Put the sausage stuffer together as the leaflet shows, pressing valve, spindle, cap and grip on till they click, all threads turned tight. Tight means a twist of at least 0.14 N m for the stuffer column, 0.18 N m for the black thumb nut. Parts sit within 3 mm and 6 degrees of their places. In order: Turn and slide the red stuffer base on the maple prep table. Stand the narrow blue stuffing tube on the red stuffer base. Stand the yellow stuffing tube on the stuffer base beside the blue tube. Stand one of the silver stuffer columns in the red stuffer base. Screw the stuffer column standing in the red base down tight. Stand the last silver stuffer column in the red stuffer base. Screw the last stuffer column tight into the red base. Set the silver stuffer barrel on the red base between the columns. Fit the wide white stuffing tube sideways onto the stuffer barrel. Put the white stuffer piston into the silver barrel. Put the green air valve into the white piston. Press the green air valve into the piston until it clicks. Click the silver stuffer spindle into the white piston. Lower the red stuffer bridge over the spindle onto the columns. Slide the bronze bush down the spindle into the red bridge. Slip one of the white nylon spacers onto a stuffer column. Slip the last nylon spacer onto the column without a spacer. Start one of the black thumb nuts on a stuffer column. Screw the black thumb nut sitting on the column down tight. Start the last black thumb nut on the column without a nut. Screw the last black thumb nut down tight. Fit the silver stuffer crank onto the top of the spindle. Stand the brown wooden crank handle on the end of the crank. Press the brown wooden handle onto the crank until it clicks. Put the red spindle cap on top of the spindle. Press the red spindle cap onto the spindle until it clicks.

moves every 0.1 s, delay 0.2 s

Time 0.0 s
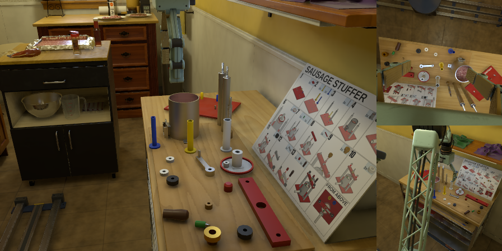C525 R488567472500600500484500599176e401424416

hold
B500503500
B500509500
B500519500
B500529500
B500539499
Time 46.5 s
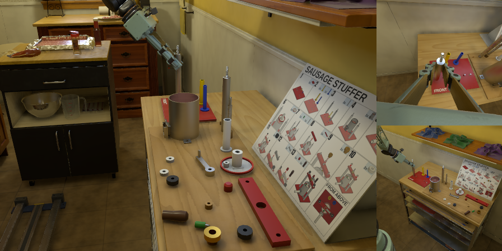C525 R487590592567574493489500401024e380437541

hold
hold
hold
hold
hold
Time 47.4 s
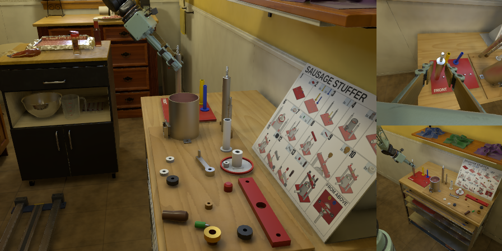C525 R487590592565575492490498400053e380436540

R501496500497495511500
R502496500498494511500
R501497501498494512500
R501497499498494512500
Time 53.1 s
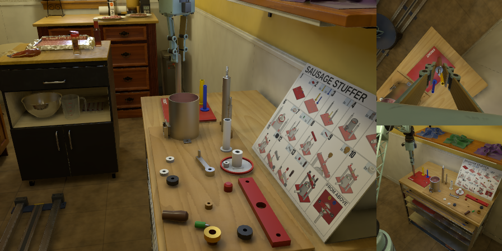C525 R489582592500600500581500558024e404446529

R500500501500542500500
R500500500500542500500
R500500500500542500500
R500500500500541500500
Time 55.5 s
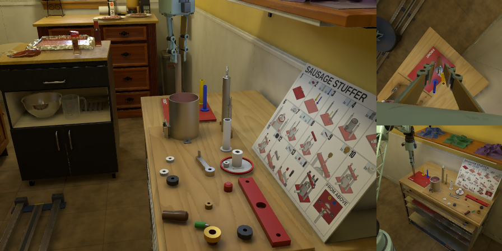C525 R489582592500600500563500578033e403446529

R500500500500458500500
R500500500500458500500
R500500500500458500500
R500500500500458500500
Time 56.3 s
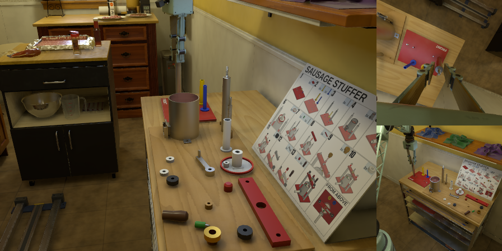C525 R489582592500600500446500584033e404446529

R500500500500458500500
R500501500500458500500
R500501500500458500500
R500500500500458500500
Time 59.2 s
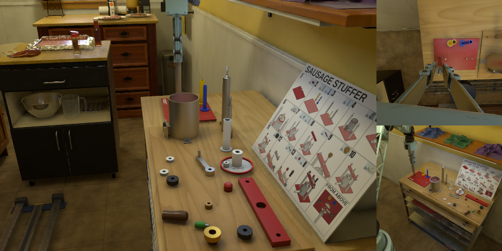C525 R489583592500600500475500403024e404446529

R500500501500542500500
R500500501500542500500
R500500501500542500500
R500500501500542500500
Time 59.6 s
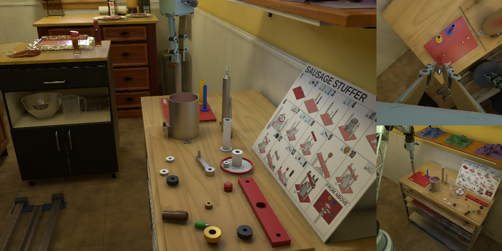C525 R489583592500600500423500436024e404446529

R500500501500542500500
R500500501500542500500
R500500501500542500500
R500500501500542500500
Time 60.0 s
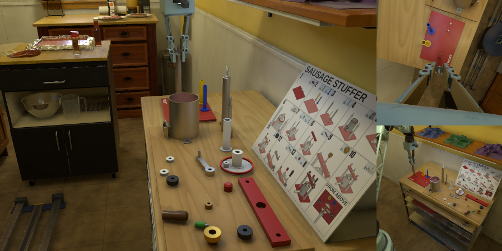C525 R489583592500600500401500486024e404446529

R500500501500542500500
R500500501500542500500
R500500501500542500500
R500500501500542500500
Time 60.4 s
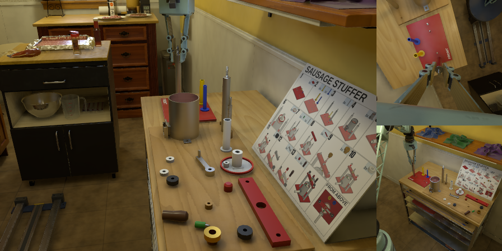C525 R489583592500600500411500546024e404447529

R500500501500542500500
R501500501500542500500
R501500501500542499500
R500500501500542499500
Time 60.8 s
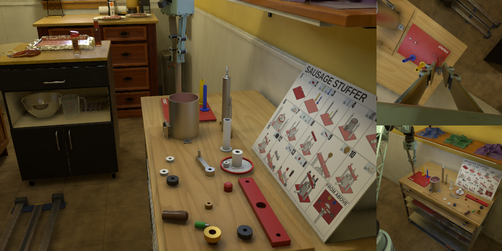C525 R489583592500600500456500590024e404447529

R500500501500542499500
R501500501500542500500
R501500500500542500500
R501500500500542500500
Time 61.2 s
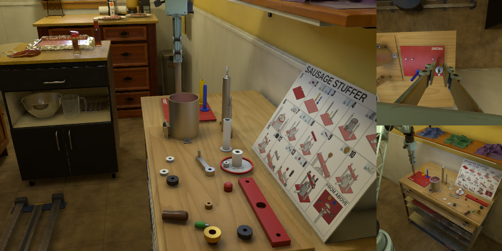C525 R489583592500600500517500599024e404447529

R500500501500542500500
R500500501500542500500
R500500500500542500500
R501500500500542500500
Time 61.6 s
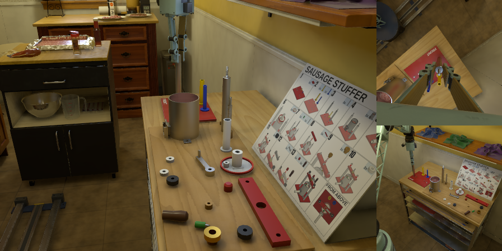C525 R489583592500600500571500570024e404447529

R500500500500542500500
R500500500500542500500
R500500500500542500500
R500500500500542500500
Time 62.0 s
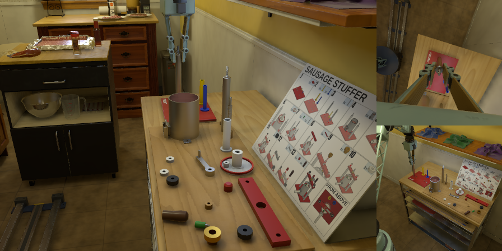C525 R489583592500600500599500515024e404447529

R500500500500541500500
R500500500500537500500
R500500500500530500510
R500500500500518500509
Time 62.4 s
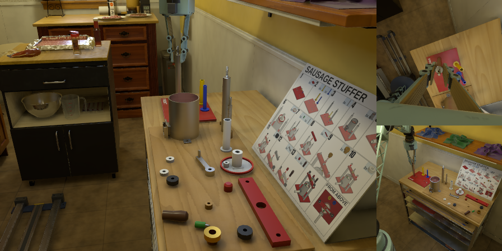C525 R489583592500600500586500450024e404447529

hold
hold
hold
hold
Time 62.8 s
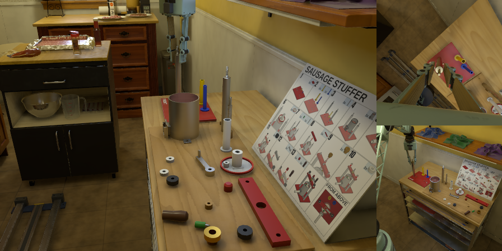C525 R489583592500600500577500437033e404447529

R500500500500488500500
R500500500500475500500
R500500500500465500500
R500500500500460500500
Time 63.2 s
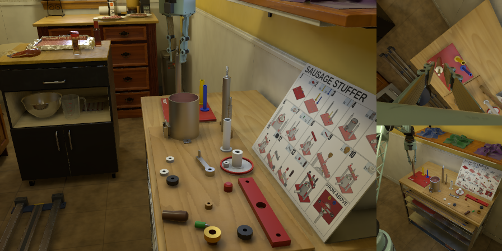C525 R489583592500600500587500451033e404447529

R500500500500458500500
R500500500500458500500
R500500500500458500500
R500500500500458500500
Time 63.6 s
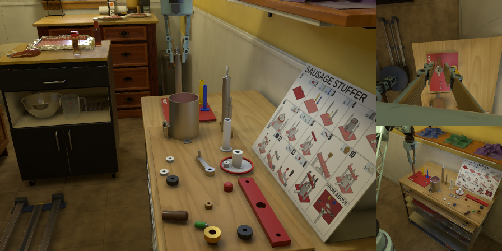C525 R489583592500600500599500510033e404447529

R500500500500458500500
R500500500500459500500
R500500500500459500500
R500500500500458500500
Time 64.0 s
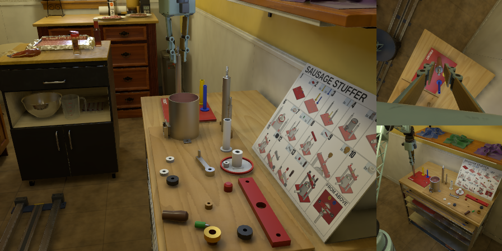C525 R489583592500600500575500566033e404447529

R500500500500458500500
R500500500500458500500
R500500500500458500500
R500500500500458500500
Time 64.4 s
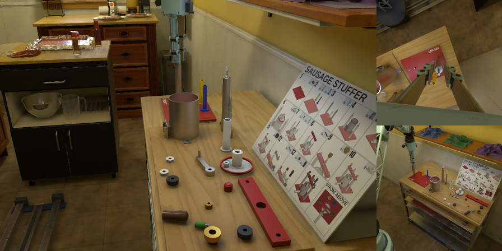C525 R489583592500600500514500599033e404446529

R500500500500458500500
R500500500500458500500
R500500500500458500500
R500500500500458500500
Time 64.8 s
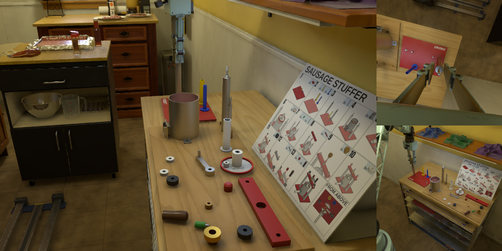C525 R489583592500600500453500588033e404446529

R500500500500458500500
R500500500500458500500
R500500500500458500500
R500500500500459500500
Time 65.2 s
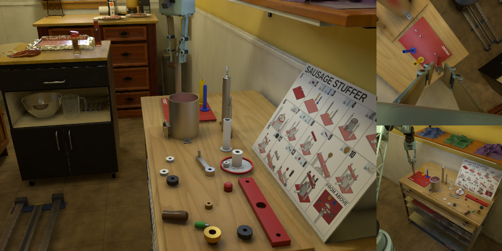C525 R489583592500600500414500551033e404446529

R500500500500458500500
R500500500500458500500
R500500500500458500500
R500500500500458500500
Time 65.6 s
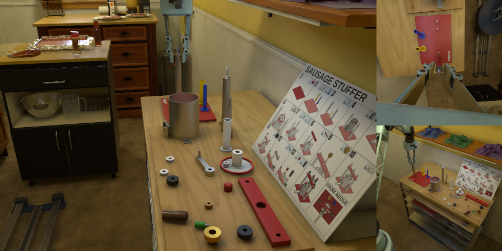C525 R489583592500600500401500483033e404446529

R500500500500458500500
R500500500500459500500
R500500500500458500500
R500500500500458500500
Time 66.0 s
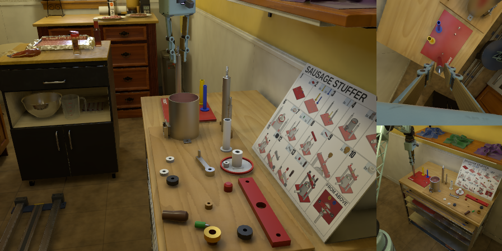C525 R489583592500600500424500435033e404447529

R500500500500458500500
R500500500500458500500
R500500500500458500500
R500500500500459500500
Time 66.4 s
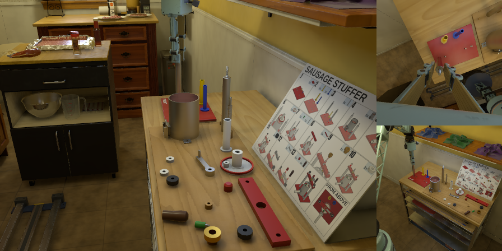C525 R489583592500600500485500401033e404447529

R500500500500464500500
R500500500500470500500
R500500500500483500500
R500500500500494500500
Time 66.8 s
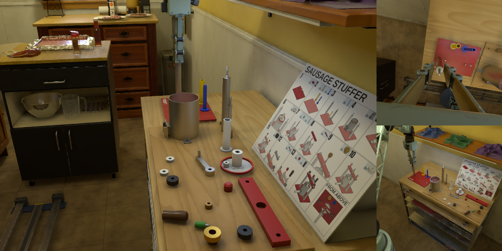C525 R489583592500600500531500405033e404447529

hold
R500500500500501500467
hold
hold
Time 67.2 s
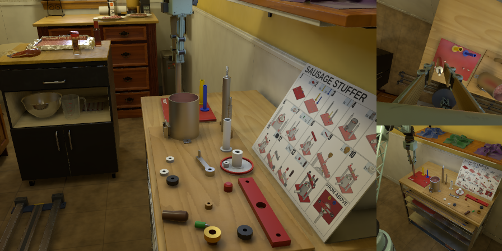C525 R489583592500600500536500407033e404447529

hold
hold
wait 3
R500500500500512500500
R500500500500525500500
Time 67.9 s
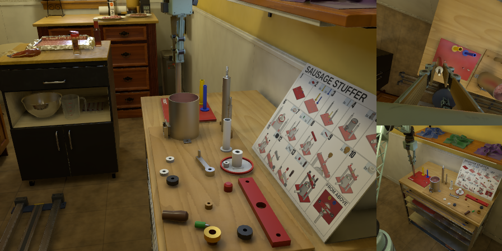C525 R489583592500600500535500406024e404447529

R500500500500534500500
R500500500500539500500
R500500501500541500500
R500500501500542500500
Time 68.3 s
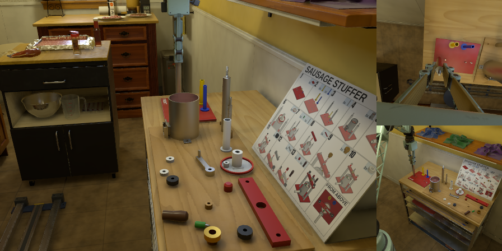C525 R489583592500600500490500401024e404447529

R500500501500542500500
R500500501500542499500
R500500501500542499500
R500500501500542500500
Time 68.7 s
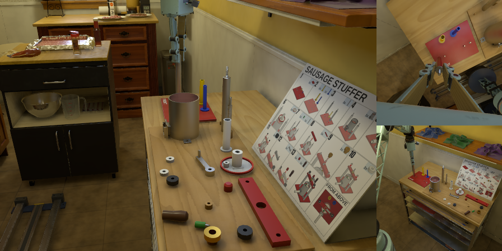C525 R489583592500600500439500420024e404447529

R500500501501542500500
R500500501501542500500
R500500501500542500500
R500500501500542500500
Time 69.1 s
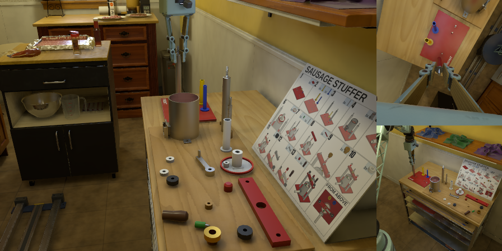C525 R489583592500600500402500479024e404447529

R500500501500541500500
R500500501500541500500
R500500501500542499500
R500500501500542499500
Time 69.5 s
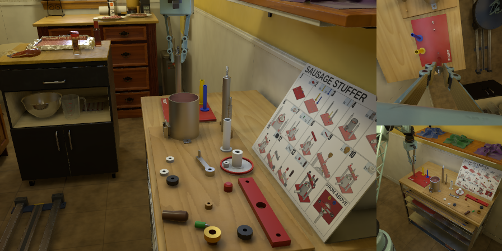C525 R489583592500600500405500532024e404447529

R501500501500542500500
R501500501500542500500
R500500501500542499500
R500500501500542499500
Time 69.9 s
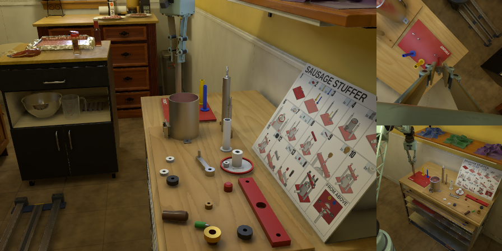C525 R489583592499600500442500582024e404447529

R501500501500542499500
R501500501500542500500
R501500501500541500500
R501500501500542499500
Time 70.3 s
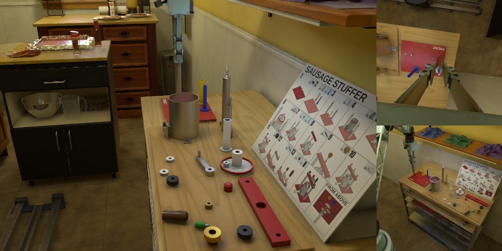C525 R489583592500600500509500600024e404447529

R501500500500542499500
R501500500500542500500
R501500500500542500500
R500500501500542500500
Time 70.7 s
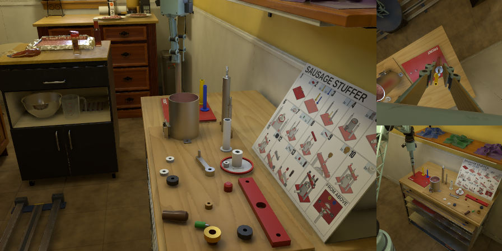C525 R489583592500600500565500576024e404447529

R500500500500542500500
R500500500500542500500
R500500500500542500500
R500500500500542500500
